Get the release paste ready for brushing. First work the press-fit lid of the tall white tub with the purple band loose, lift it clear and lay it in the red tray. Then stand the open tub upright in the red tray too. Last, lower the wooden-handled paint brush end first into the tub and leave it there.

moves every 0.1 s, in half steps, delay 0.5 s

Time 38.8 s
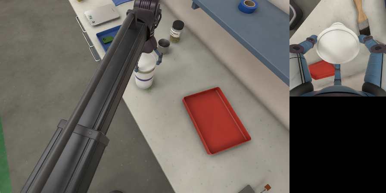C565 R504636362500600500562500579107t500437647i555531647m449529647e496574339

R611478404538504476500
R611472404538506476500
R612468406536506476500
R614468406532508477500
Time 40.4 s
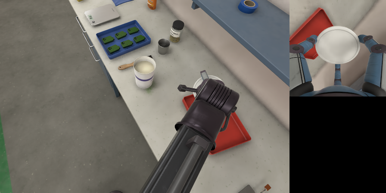C565 R567621315539577551557436552107t500437647i555531647m449529647e528574263

R557490460505508495500m543475489
R538492474
R518496488502504498500
hold
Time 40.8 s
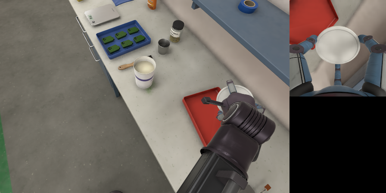C565 R585617302548570552556429543107t500437647i555531647m449529647e538574252

hold
R500500500
hold
R500504500
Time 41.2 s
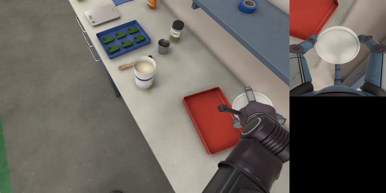C565 R595615295553567552556427538107t500437647i555531647m449529647e545574246

R500512500e502512498
R500526500e502526498
R500542500e502540498
R500558500e502552500
R500570500e505558503
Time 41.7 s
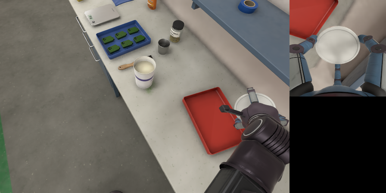C565 R596615295554567552556426537107t500437647i555531647m449529647e545574246

R500572500e505560503
R500572500e505560503
R500570500e502560502
R500568500e502560500
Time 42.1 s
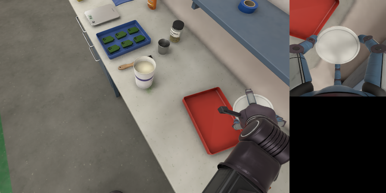C565 R596618295554567552556426538107t500437647i555531647m449529647e545577245

R500568500e502560500
R500568500e502560500
R500566500e502560500
R500566500e500560500
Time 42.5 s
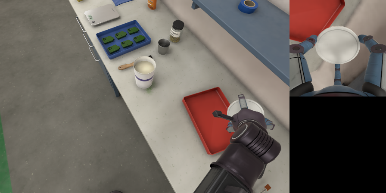C565 R596629295553568551557427538107t500437647i555531647m449529647e546587246

R498566500e500560500
R498564500e500560498
R498556500e497560496
R500544500e497550495
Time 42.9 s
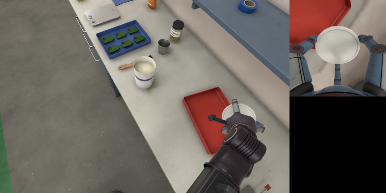C565 R596640295553568551557428539107t500437647i555531647m449529647e546600246

hold
hold
hold
hold
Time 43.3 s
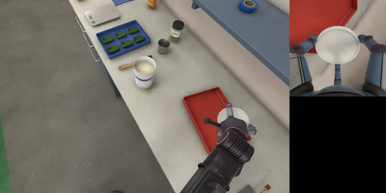C565 R596649295553568551557427538107t500437647i555531647m449529647e546607246

R500514500493500507500
R500530502485500515500
R502546502476500525500
R503554504471500530500
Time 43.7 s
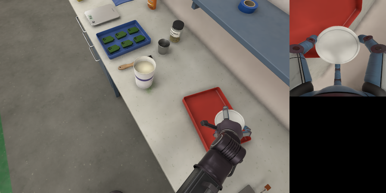C565 R596655295554567552556426537107t500437647i555531647m449529647e545614245

R503554504470500533500
R503552504468500533500
R501548504468500533500
R503544504468500535500
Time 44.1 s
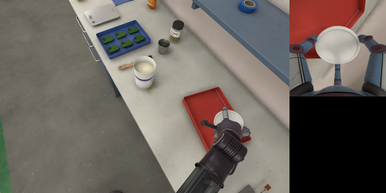C565 R596657295551571549559430541107t500437647i555531647m449529647e547613247

R503538504468500535500
R503532504470500533500
R503526504471500530500
R501518504473500528500
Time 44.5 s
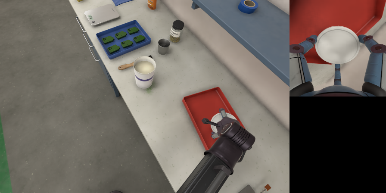C565 R596666295537586535570449551107t500437647i555531647m449529647e555613254

R503512504475500526500
R503508504478500523500
R503504504482500520500
R500502502485500517500
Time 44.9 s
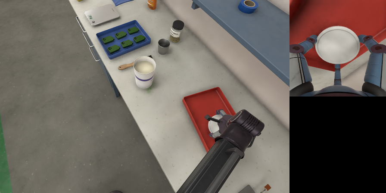C565 R596673295518597517577475558107t500437647i555531647m449529647e567613267

hold
hold
hold
hold
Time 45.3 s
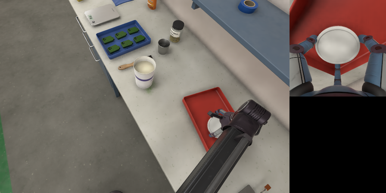C565 R596675295506600506579492560107t500437647i555531647m449529647e574613273

hold
R500502500
R500510500e500512502
R500518500e500518502
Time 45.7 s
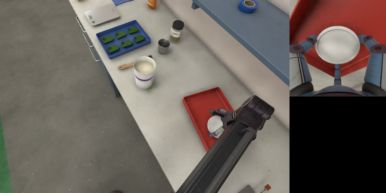C565 R596675295500600500580500560107t500437647i555531647m449529647e578613277

R500518500e500518502
hold
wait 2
Rt500533498i457473491m541477490
Rt500516501i478486500m521488499
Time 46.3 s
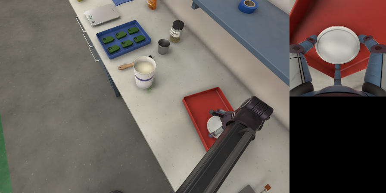C565 R596677295500600500580500560107t500437647i555531647m449529647e578615277

Rt500499500i500500501m500500501
Ri501501500m499500500
Rt500499500i501501500m499501500
Rt500499500i501501500m499501500
Rt500497500i502501500m498501500
Rt500492500i507505500m490506500
Rt500494500i506504500m491505500
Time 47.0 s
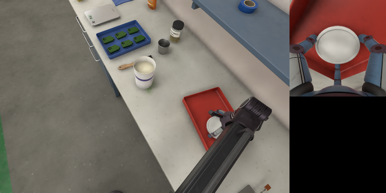C565 R596678295500600500580500560111t500435647i557532647m448530647e578616277

Ri503502499m494504499
Ri499500499
Rt500501500i498499500
hold
hold
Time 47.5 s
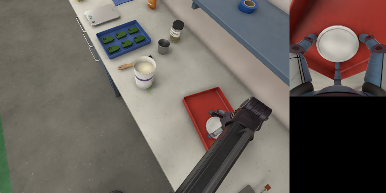C565 R596678295500600500580500560119t500431647i560534647m444532647e578616277

hold
R500498500
R500494500
R500492500
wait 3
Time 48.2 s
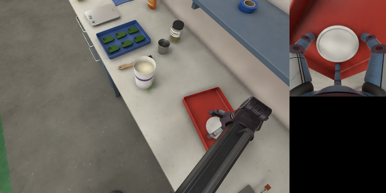C565 R596678295500600500580500560127t500428647i562536647m438536647e578616277

R500500500510502500500t500498500i502501500m498501500
R498498500521506502500t500493500i507504500m493504500
R498494502533508502500t500491500i509505500m491505500
R499488506541510502500
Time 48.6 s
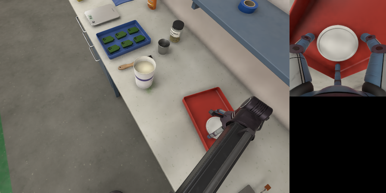C565 R596677295500600500580500560127t500428647i562536647m438536647e578615277

R500482510546510503500
R501476514547512503500
R498468521550512504500
R494462530550512504500
R485456538550510504500
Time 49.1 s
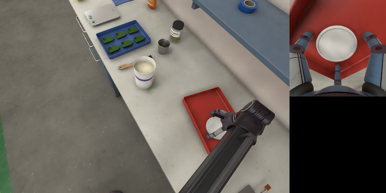C565 R596676295500600509581495558142t500421647i569539647m432539646e578615273

R473452548547510503500
R453448560547510501500
R433444571545512499500
R413446577540510498500
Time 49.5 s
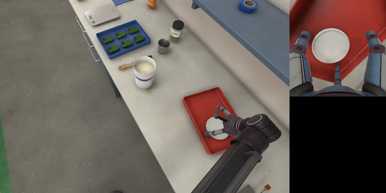C565 R596673298499594534585483550142t500418647i571541647m429541646e577615261

R399452577534508495500
R387460576527506494500
R382466573521506494500
R377472566517504494500
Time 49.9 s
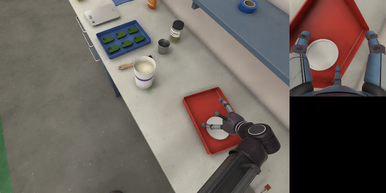C565 R592665306500582558588473539142t500418647i571541647m429541646e573615255

R374476562515502495500
R371480557511498494500
R368484553509498494500
R367486551507496496500
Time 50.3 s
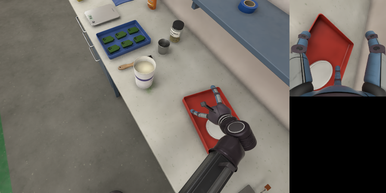C565 R575657320505567574589463527142t500418647i571541647m429541646e551615258

R367488549508494498500
R369490551506492499500
R369490551506490501500
R375492550504490501500
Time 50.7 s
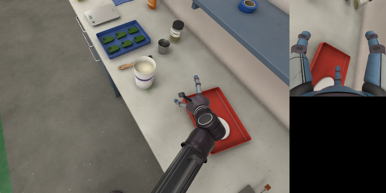C565 R557653329508562578588459523142t500418647i571541647m429541646e536615262

R385492548505490503500
R398492543505490503500
R412492538505490505500
R425494531505490505500
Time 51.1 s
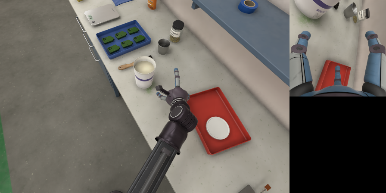C565 R536651337507558581587457524142t500418647i571541647m429541646e518615267

R440494526
R460496516
R479498508
R493498504500498500500
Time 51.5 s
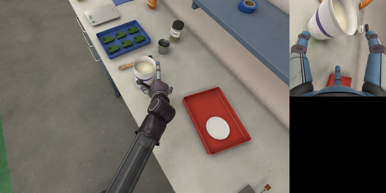C565 R514650346501556583586457528142t500418647i571541647m429541646e501615273

hold
hold
R500500500
R500506510496500501500
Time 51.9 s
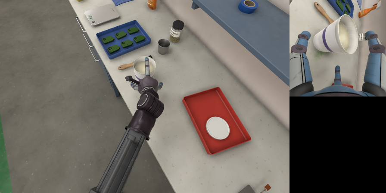C565 R505649350497554584586458530142t500418647i571541647m429541646e496615275

R498514533490500500500
R499524555485500499500
R497528568482500500500
R499528567482500500500
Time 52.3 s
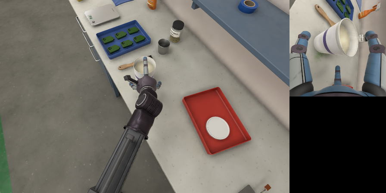C565 R504649350497554584585458531142t500418647i571541647m429541646e496615276

R498524562484500499500
R497520547488500500500
hold
hold
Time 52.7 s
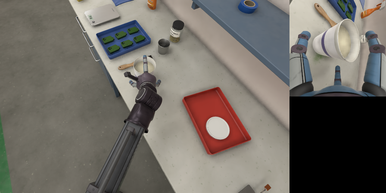C565 R504651355497558581585459533142t500418647i571541647m429541646e496615281

hold
R500500500
hold
Rt500502500i497499500m503499500
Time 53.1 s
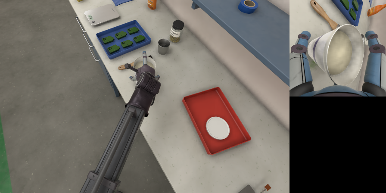C565 R504655365497565576585462536142t500418647i571541647m429541646e496615294

Rt500508500i492496500m508496500
Rt500511500i490494500m511494500
Rt500510500i491494500m510494500
Rt500508500i491494500m510494500
Rt500506499i502501500m510494500
Rt500505499m510494500
Rt500502500i499500501m500499500
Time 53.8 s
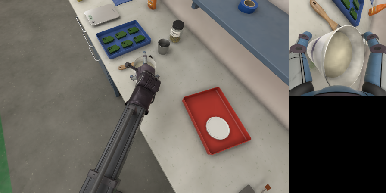C565 R504656365497566575585463536132t500426647i564537647m436537647e496615296

Rt500507502i479488502m516490501
Rt500522502i461478499m533480497
Rt500534499i451472493m546473489
hold
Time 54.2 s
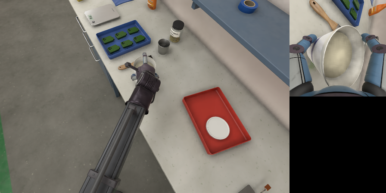C565 R504656365497566575585463536118t500434647i563536646m445532647e496615296

Rm544473489
Rm544472489
Ri452474493
Rm543471489
hold
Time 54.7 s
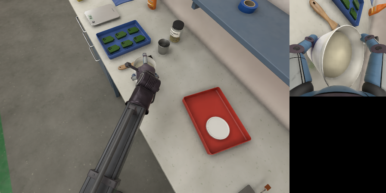C565 R504655365497566575585463536113t500435648i560533647m447531647e496615296

R500496500
R500484500e497484495
R500464500e497468495
R500442500e496450493
R498424498t500535498i457477494e498440490
R499418496i462477495m549477489e498438490
R501420494e500438490
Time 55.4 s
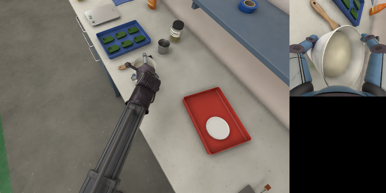C565 R504656365497566575586463536113t500436648i560533647m448531647e497615296

R501428496e501440494
R499438496e500440500
R499454496t499536498i463476495m549477488e500452508
Re500472508
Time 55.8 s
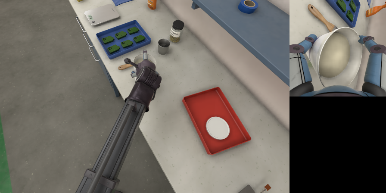C565 R504646365497565576585462536111t500433648i553532647m444526647e496606295

hold
Rt499536498i463475495
hold
hold
